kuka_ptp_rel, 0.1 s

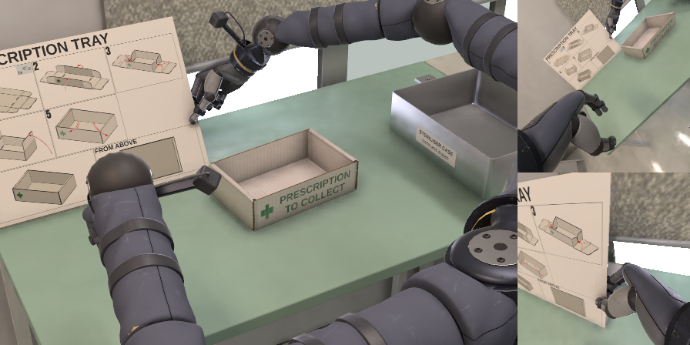R joints 95 34 -117 50 121 -33 54, 777 -257 97, 16 68 -72, 84 -47 -26, 0, tips 15 37 124, 24 52 126, 6 49 124, -10 43 56, -22 42 51. L joints 83 63 -71 107 91 -66 -1, 532 236 178, -1 0 -100, -72 69 0, 49, tips 15 -15 124, 23 -79 125, 6 -79 125, -10 -41 66, -21 -39 60. Torso joints 676. Base. Camera -51 912 882, 42 -73 -54, -87 -50 -1

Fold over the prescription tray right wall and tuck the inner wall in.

R: PTP_REL {A1 0.28, A2 0.72, A3 -0.19, A4 0.96, A5 -0.30, A6 0.20, A7 0.26}
R: GRIP(0.2)
R: SET_thumb({thumb_x -1.0, thumb_y -3.4, thumb_z 1.7})
R: SET_index({index_x 1.1, index_y 2.6, index_z 1.2})
L: GRIP(49.1)
